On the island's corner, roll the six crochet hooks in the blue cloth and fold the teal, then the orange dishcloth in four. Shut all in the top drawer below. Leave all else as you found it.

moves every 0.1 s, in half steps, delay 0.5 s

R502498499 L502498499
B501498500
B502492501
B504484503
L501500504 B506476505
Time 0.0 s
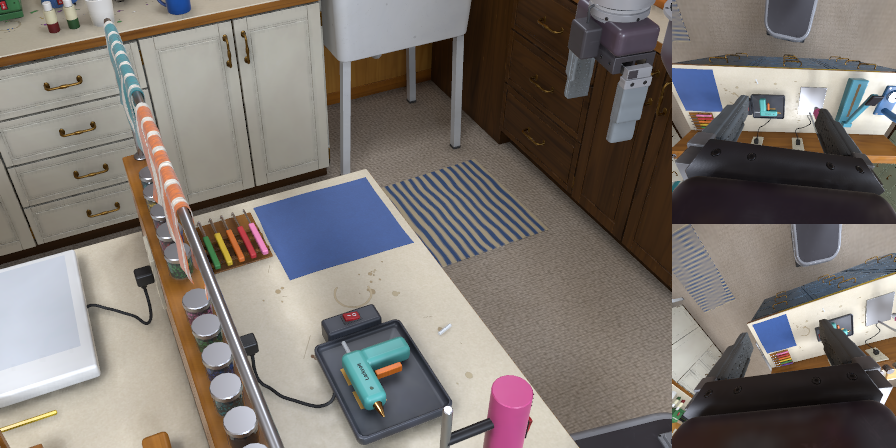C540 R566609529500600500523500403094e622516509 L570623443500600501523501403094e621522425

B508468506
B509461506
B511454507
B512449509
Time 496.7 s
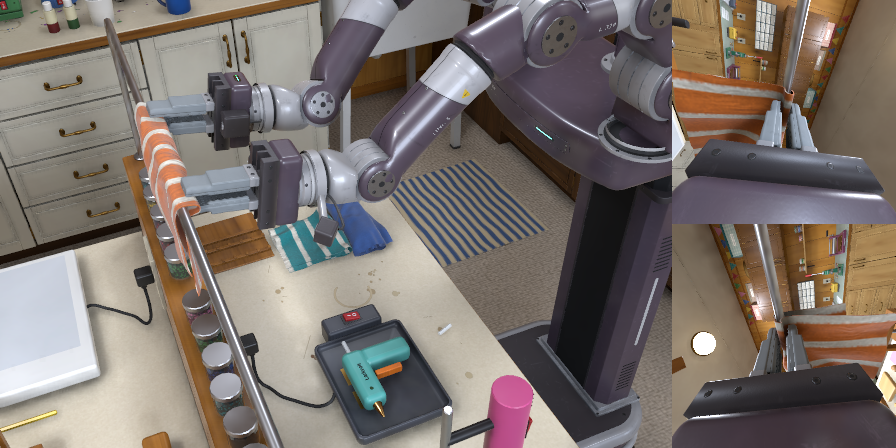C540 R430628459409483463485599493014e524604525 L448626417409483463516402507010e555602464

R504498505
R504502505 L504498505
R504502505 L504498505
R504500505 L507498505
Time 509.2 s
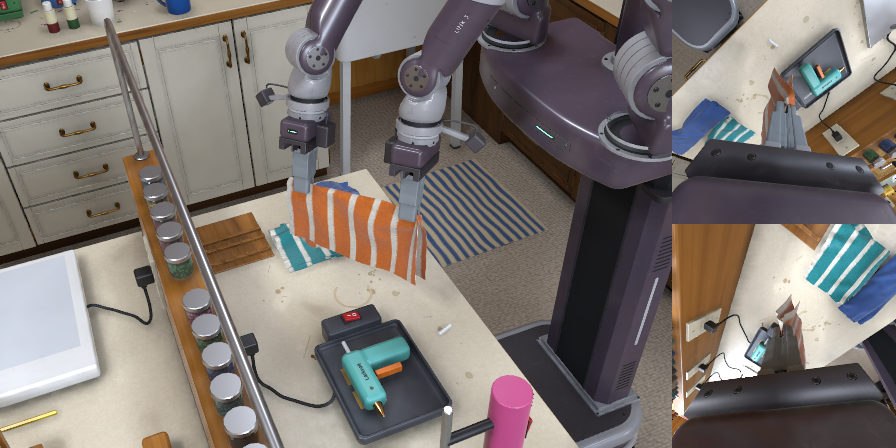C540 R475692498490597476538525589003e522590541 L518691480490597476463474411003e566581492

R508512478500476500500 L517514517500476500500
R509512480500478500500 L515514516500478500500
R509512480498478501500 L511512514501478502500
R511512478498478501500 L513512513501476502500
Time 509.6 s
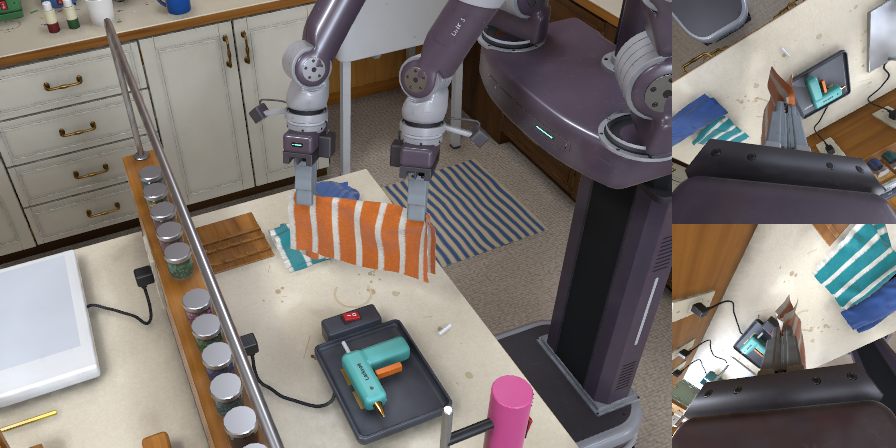C540 R477695493494597475522526594003e521593538 L521695484495597474479474406003e565583494

R512512480500478500500 L513512513500478500500
R512512480500480500500 L512512511500480500500
R512510483500482500500 L509510511500482500500
R513510482500482500500 L509510511500482500500
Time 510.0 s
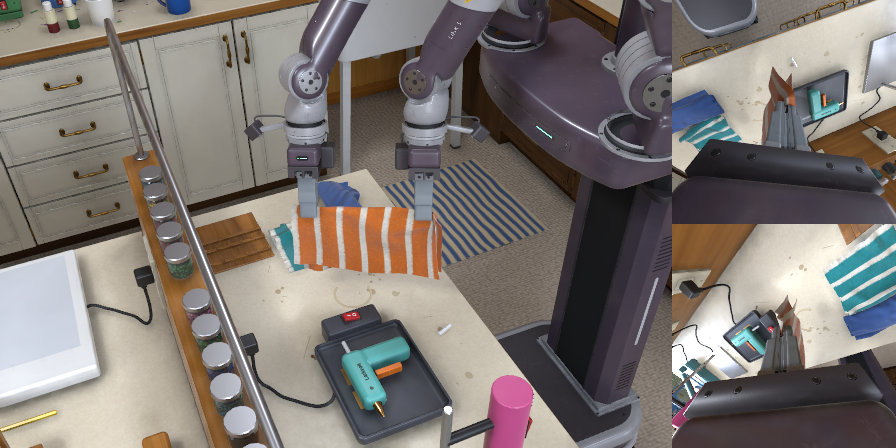C540 R478698489499597475507525597003e520597536 L524697487499597474493474404003e564585496

R513510482498482501500 L510512510500482500500
R515512480498482501500 L510512510500482500500
R515510480500482500500 L508510509500482500500
R514510479500482500500 L508510509501482502500
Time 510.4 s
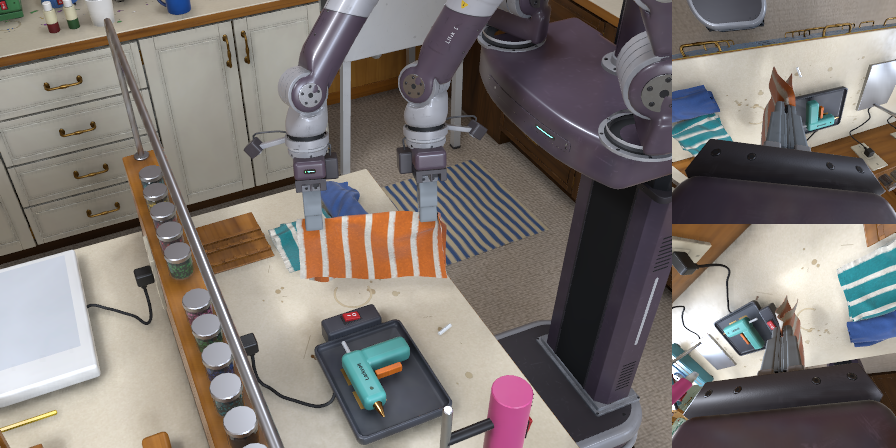C540 R480701484503597475490525596003e519601533 L526701489503597474511474404003e562588498

R512508477500482500500 L508510507501482502500
R515508480500482500500 L508510507500484500500
R514504492 L504506505500490500500
R509502498498496501500 L503500503500496500500
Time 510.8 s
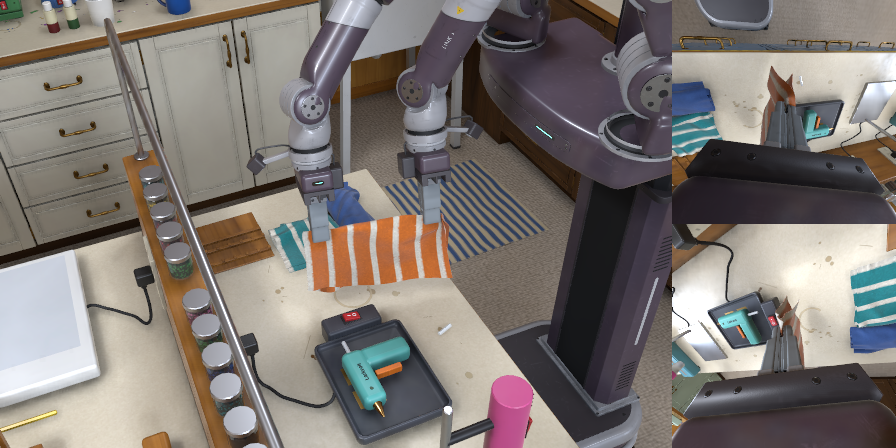C540 R483704480506597475478526594003e519604530 L528703491506597475523474406003e561589499

R504498502
hold
R501498502499500498500
hold
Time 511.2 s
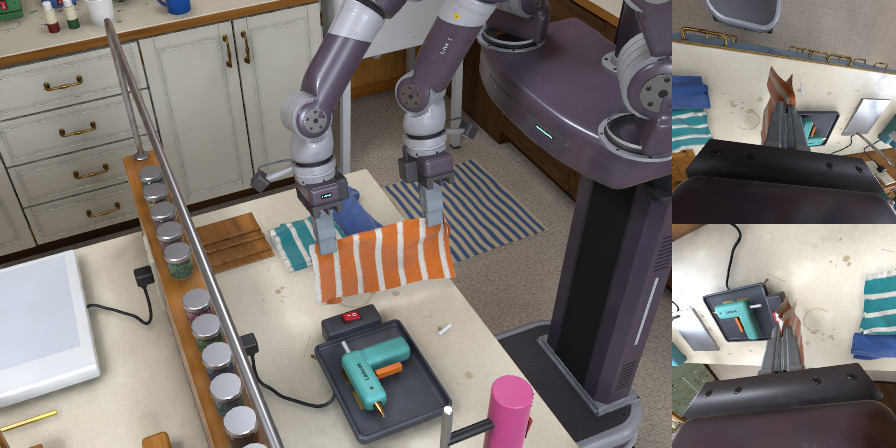C540 R486706475510597477465525590003e520608527 L529706493510597476535474410003e559592500

hold
hold
hold
hold
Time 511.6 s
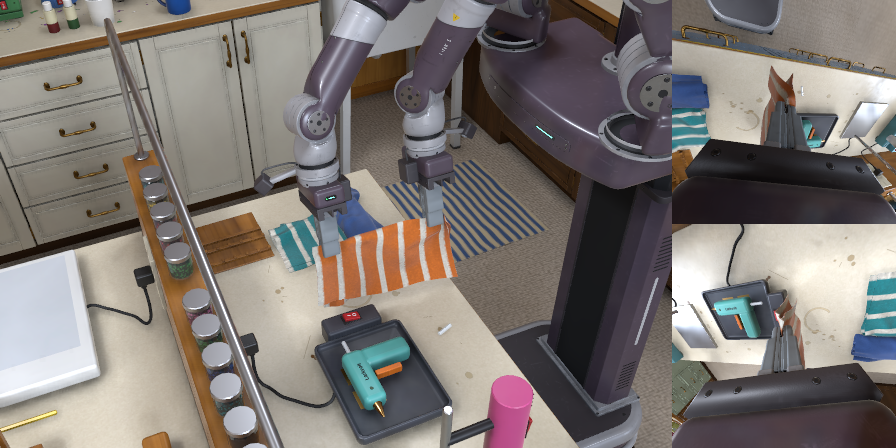C540 R486706475509597476464525590003e520608527 L529706493510597476536474410003e559592500

hold
R503496503
L503498500
hold
